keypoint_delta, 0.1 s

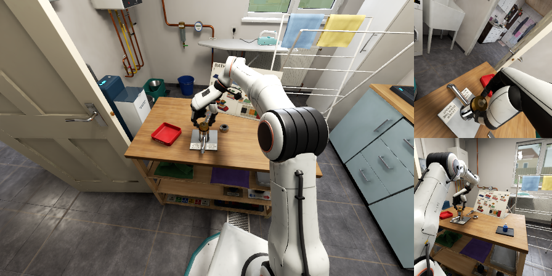R -16 518 563, 0 100 -1, -98 -1 -18, 24, tips 22 35 177, 22 98 178, 9 61 96, -14 57 85, -30 57 77. Base. Camera 647, 0 74 67, 100 0 0

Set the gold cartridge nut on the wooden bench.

R500498500484500498514500503t502520495i502482495m500500496r499501496l500501497 B500500500
